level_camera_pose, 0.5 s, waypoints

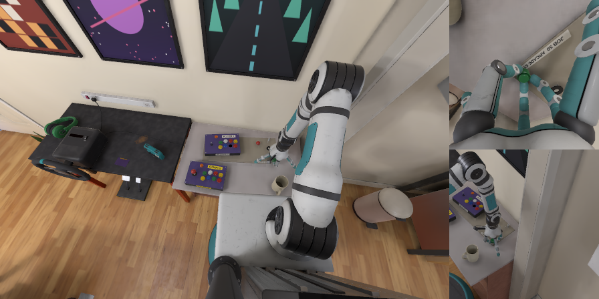R 298 944 453, 0 100 0, 15 0 99, 21, tips 0 -18 146, 112 -36 130, 11 15 146, -11 15 146, -111 -36 131. Camera 971, 0 87 49, 100 0 0
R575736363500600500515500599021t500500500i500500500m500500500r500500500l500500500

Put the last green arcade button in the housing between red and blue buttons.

R572726364500600500514500599005t500513493i489504509m493490494r507490494l512504509
